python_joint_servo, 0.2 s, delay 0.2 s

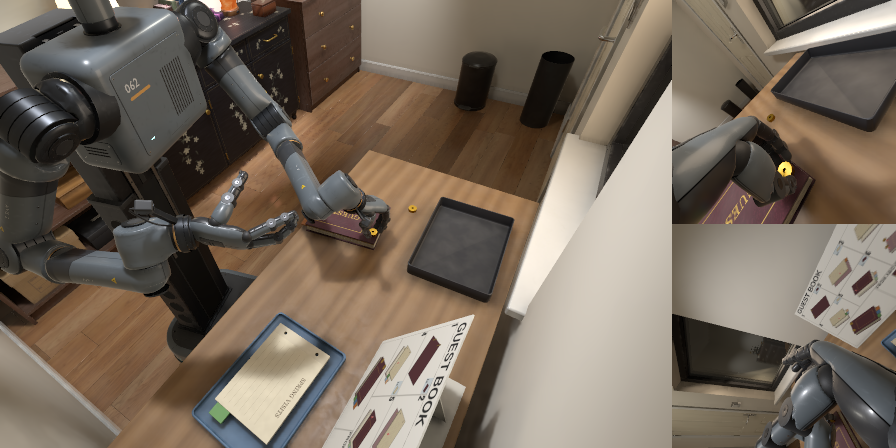R joints -33 21 8 134 -89 34 -128, 430 -172 363, 41 89 21, 87 -31 -38, 96, tips 17 -13 122, 29 106 123, 6 107 125, -18 107 121. L joints 31 8 -48 75 -5 -99 107, 575 73 50, -1 -4 -100, -52 -85 4, 22, tips 16 -29 123, 25 -66 124, 6 -69 124, -14 -43 57. Torso joints 744. Camera 712 -590 812, -24 64 -73, 95 29 -5
right.servo_j([-0.573, 0.374, 0.135, 2.336, -1.556, 0.594, -2.232])
right.gripper.move(0.096)
right.move_thumb(0.017, -0.013, 0.122)
right.move_index(0.029, 0.106, 0.123)
right.move_middle(0.006, 0.107, 0.125)
right.move_ring(-0.018, 0.107, 0.121)
left.servo_j([0.539, 0.140, -0.835, 1.309, -0.084, -1.734, 1.873])
left.gripper.move(0.022)
left.move_thumb(0.016, -0.029, 0.123)
left.move_index(0.025, -0.066, 0.124)
left.move_middle(0.006, -0.069, 0.124)
left.move_ring(-0.014, -0.043, 0.057)
torso.move(0.744)

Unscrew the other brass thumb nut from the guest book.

right.servo_j([-0.573, 0.377, 0.137, 2.340, -1.560, 0.594, -2.223])
left.servo_j([0.458, 0.492, -0.947, 1.653, 0.084, -1.246, 1.227])
left.gripper.move(0.033)
left.move_thumb(0.016, -0.023, 0.124)
left.move_index(0.026, -0.072, 0.125)
left.move_middle(0.006, -0.071, 0.124)
left.move_ring(-0.013, -0.040, 0.065)
torso.move(0.742)
